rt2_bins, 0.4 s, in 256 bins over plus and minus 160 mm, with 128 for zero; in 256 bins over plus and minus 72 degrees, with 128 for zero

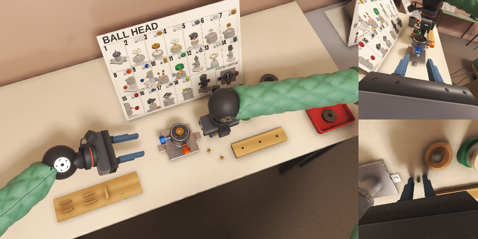R 586 -101 21, 0 0 -100, 9 -100 0, 23. L 578 148 107, 9 -93 -35, -100 -9 0, 45. Camera 295 99 950, 36 -10 -93, -26 -97 0

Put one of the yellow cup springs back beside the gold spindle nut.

0 128 128 128 128 128 128 236 128 128 128 128 128 128 150
